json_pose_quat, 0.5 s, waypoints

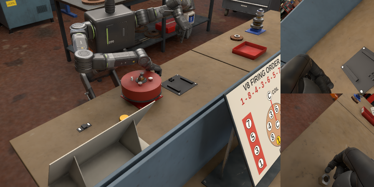R 395 66 836, 0 0 -100, -17 99 0, 21, tips 15 22 124, 15 71 125, 6 44 74, -10 40 66, -21 39 59. L 419 257 1046, 0 -1 -100, -100 -2 0, 0, tips 21 -44 81, 18 -48 125, 6 -44 74, -10 -40 66, -22 -39 60. Base. Camera 1424 -686 1639, -69 44 -58, 56 83 -3
{"right": {"position": [0.395, 0.066, 0.836], "rotation": [0.001, 0.085, -0.996, 0.002], "gripper": 0.021, "thumb": [0.015, 0.022, 0.124], "index": [0.015, 0.071, 0.125], "middle": [0.006, 0.044, 0.074], "ring": [-0.010, 0.040, 0.066], "little": [-0.021, 0.039, 0.059]}, "left": {"position": [0.419, 0.257, 1.046], "rotation": [0.003, 0.714, -0.700, 0.005], "gripper": 0.000, "thumb": [0.021, -0.044, 0.081], "index": [0.018, -0.048, 0.125], "middle": [0.006, -0.044, 0.074], "ring": [-0.010, -0.040, 0.066], "little": [-0.022, -0.039, 0.060]}, "base": [0.000, 0.000, 0.000]}

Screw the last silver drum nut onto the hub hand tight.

{"right": {"gripper": 0.010, "thumb": [0.015, 0.030, 0.124], "index": [0.016, 0.064, 0.125], "little": [-0.021, 0.038, 0.059]}, "left": {"thumb": [0.022, -0.045, 0.081], "index": [0.017, -0.048, 0.124]}}
